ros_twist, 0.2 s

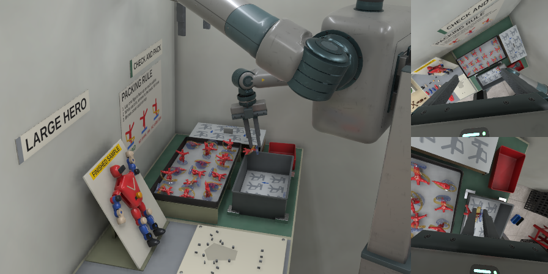R 482 -289 138, -19 -10 -98, -86 -45 22, 19. L 629 -92 586, 0 0 -100, 0 -100 0, 128. Base. Camera -278 1175 907, 51 -75 -41, -82 -57 2

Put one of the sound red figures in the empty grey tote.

right_twist: {linear: {x: -0.057, y: -0.023, z: -0.016}, angular: {x: -0.01, y: 0.04, z: -0.08}}
right_gripper: {position: 0.014}
left_twist: {linear: {x: 0.000, y: 0.000, z: 0.000}, angular: {x: 0.00, y: 0.00, z: 0.00}}
left_gripper: {position: 0.128}
cmd_vel: {linear: {x: 0.000, y: 0.000}, angular: {z: 0.00}}
